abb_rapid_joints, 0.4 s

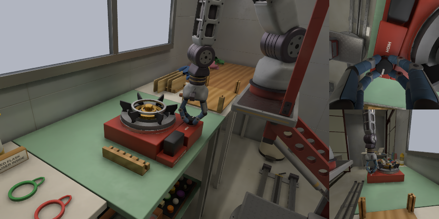R joints -46 34 143 -2 3 32, 456 238 95, 0 0 -100, 96 27 0, 14, tips 21 -13 145, 18 16 145, -18 16 145, -18 -16 145. Torso joints 512. Base. Camera 184 950 486, 44 -79 -43, -86 -51 6
MoveAbsJ [-45.8,34.5,142.6,-2.4,2.9,32.5], vmax, fine, tool0;
g_MoveTo 13.8;
Set_thumb [20.6,-13.4,144.7];
Set_index [18.4,16.4,145.2];
Set_middle [-18.4,15.6,144.8];
Set_ring [-18.4,-15.6,145.0];
Set_torso [512.2];
Set_base [0.0,0.0,0.0];

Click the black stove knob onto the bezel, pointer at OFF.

MoveAbsJ [-45.6,34.6,142.5,-1.8,2.8,31.7], vmax, fine, tool0;
g_MoveTo 13.4;
Set_thumb [20.7,-14.6,144.8];
Set_index [18.4,17.6,145.2];
Set_middle [-18.4,16.6,144.8];
Set_ring [-18.4,-16.8,145.1];
